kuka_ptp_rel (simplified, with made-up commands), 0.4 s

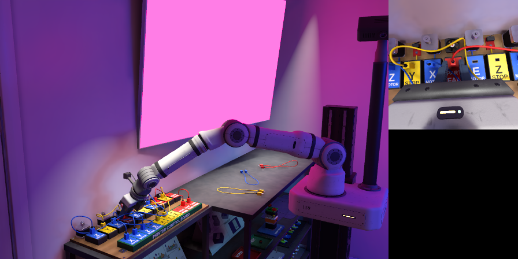R joints 50 71 51 -41 36 69, 532 -683 55, 1 -59 -81, -100 0 0, 25. Torso joints 557. Base. Camera 1531 300 654, -83 -53 -18, -54 84 0

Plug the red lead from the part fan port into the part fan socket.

PTP_REL {A1 -0.83, A2 -6.23, A3 7.75, A4 -2.05, A5 -0.58, A6 2.19}
